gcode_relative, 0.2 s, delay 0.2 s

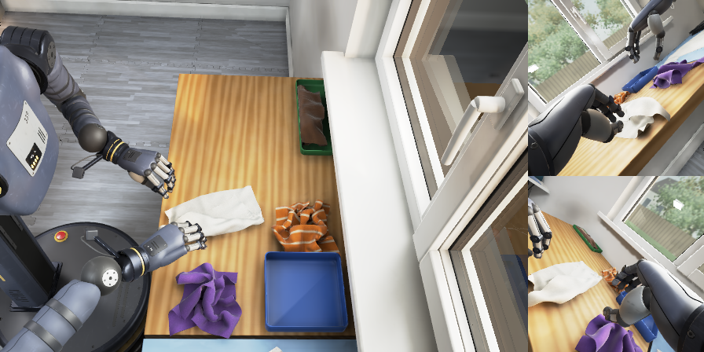R 452 -156 884, 37 32 -87, 66 56 49, 43, tips 15 18 124, 21 76 125, 4 76 125, -13 77 122, -28 78 109. L 377 20 829, 58 -28 -76, -68 33 -65, 3, tips 13 -38 123, 23 -56 126, 3 -56 126, -12 -55 122, -28 -57 109. Base. Camera 577 -668 1846, 4 59 -80, 100 0 5

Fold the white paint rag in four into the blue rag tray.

T1 G91 G1 X0.0 Y0.0 Z0.0 A0.0 B0.0 C0.0 S43.5
T2 G91 G1 X-0.9 Y-2.2 Z-4.2 A-0.1 B-0.9 C1.2 S20.7
T2 M100 (thumb) 0.6 2.5 0.1
T2 M100 (index) -0.7 -2.3 -0.4
T2 M100 (middle) 0.6 -2.7 0.1
T2 M100 (ring) 0.0 -3.4 0.0
T2 M100 (little) 0.1 -3.0 0.0
